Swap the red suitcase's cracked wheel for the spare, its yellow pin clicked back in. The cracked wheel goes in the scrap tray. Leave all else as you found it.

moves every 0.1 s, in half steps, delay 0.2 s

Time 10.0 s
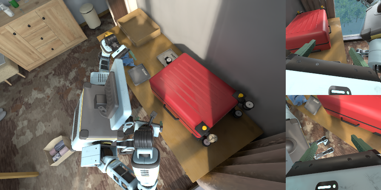C563 R477697308498582557597514482110e471707224 L440708409553540426416535458110e370749470

hold
R500496500 L500496500
R498486500e503494507 L498488500e506492499
R496474499e504484509 L498476500e508484500
R498464501e500474508 L498464500e508472500
R500458500e498466508 L498456500e506462501
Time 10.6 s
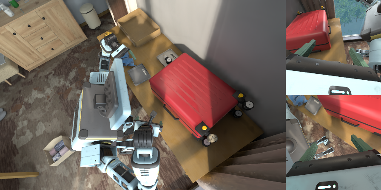C563 R477695308498582557597514482110e471706225 L440706409553540426416535458110e371748470

R500450500e497460512 L500448500500500498500e506452501
R500448500500500498500e497458512 L500448500e505452503
R500458500e498464508 L500458500e504460501
R500462500e497464505 L500462500e502462500
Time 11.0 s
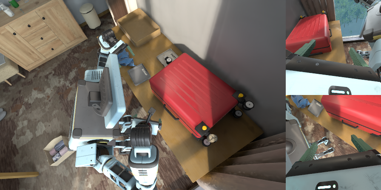C563 R477684308499582557597514482110e471699227 L440695409554540426416536458110e372740470

R500464500e497466503 L500464500e502464500
R500464500e497468503 L500466500e502466500
R500464500e497466503 L500464500e502464500
R500466500e497466503 L500464500e502464500
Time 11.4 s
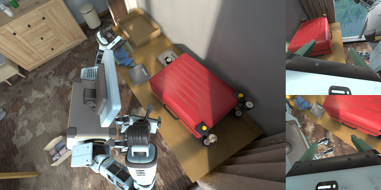C563 R477676308499582557597513482110e470691228 L440687409554540426416535458110e373731470

R500466500e497468503 L500466500e502466500
R500468500e497470503 L502470500e502468500
R500470500e497472503 L502470500e500470500
R500468500e499470504 L500466500e502468500
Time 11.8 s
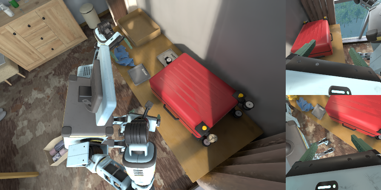C563 R477668308499582557598513482110e470684229 L440679409554540426416535458110e373723470

R500462500e497464503 L500462500e502464500
R500462500e497464503 L500464500e502464500
R502466500e497468503 L500466500e502466500
R502472500e498472501 L500470500e502470499
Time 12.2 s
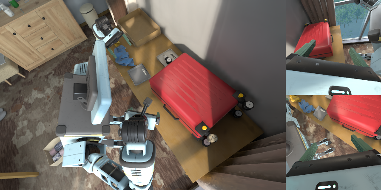C563 R477660308499582557598513482110e469677230 L440672409554540426416535458110e373716470

R500466500e497466503 L500464500e502466499
R500464500e495464503 L502464499e504464499
R502472500500500502500e496472501 L502472500500500502500e505472497
R504486501e498482500 L502484500e505486495
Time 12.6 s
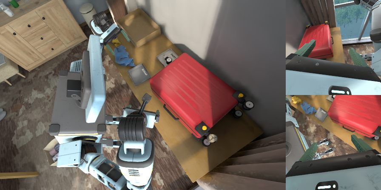C563 R477653308499582557598513482110e468670231 L440664409554540426416536458110e374708470

Re500494500 Le505496497
L502502500
hold
hold
